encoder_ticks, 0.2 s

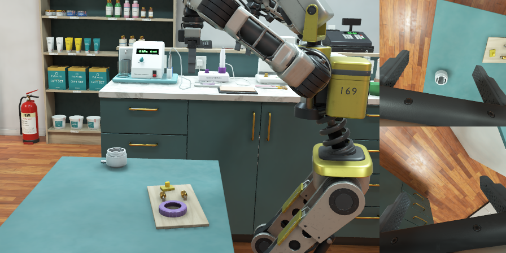R joints 10 103 28 117 -54 103 -129, 299 -333 344, 15 19 -97, 22 95 22, 110. L joints 127 24 -101 93 -56 94 -100, 401 69 318, 0 0 -100, -22 97 0, 100. Torso joints 357. Base. Camera 55 1449 493, 24 -94 -25, -97 -25 3
2164,3222,2370,3376,1428,3215,583,110,3496,2324,905,3111,1410,3115,911,100,357,0,0,2048

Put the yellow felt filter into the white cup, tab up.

2244,3058,2359,3320,1355,3246,706,110,3501,2389,857,3179,1394,3076,1048,94,356,0,0,2048
